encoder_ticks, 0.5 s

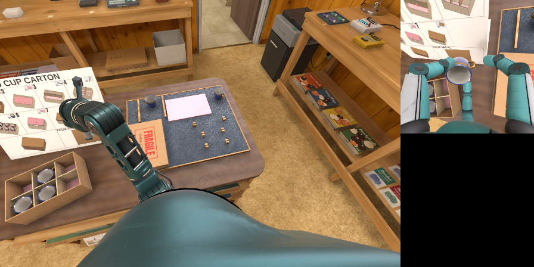R joints -24 27 124 25 -80 148, 539 266 189, 53 29 -79, -32 -80 -51, 58, tips 0 -34 152, 36 21 152, -32 19 154. Torso joints 496. Base. Camera 99 -16 658, 54 -12 -83, -23 -97 0
1770,2359,3459,2332,1135,3730,58,0,-34,152,36,21,152,-32,19,154,496,0,0,2048

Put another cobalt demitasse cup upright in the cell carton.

1612,2478,3307,2321,1034,3743,43,0,-29,151,36,21,152,-27,15,153,496,0,0,2048
